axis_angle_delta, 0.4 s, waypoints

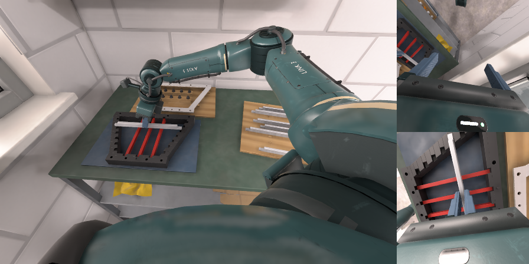R 551 -125 71, 22 26 -94, 77 -63 0, 9. L 398 213 311, 0 0 -100, 0 100 0, 110. Base. Head -35 47. Camera 95 -46 470, 56 -39 -73, -57 -82 0

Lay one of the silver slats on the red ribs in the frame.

right position: 0.1 0.1 -1.5; gripper: 0.0
left position: 0.0 0.0 0.0
base: 0.0 0.0 0.0
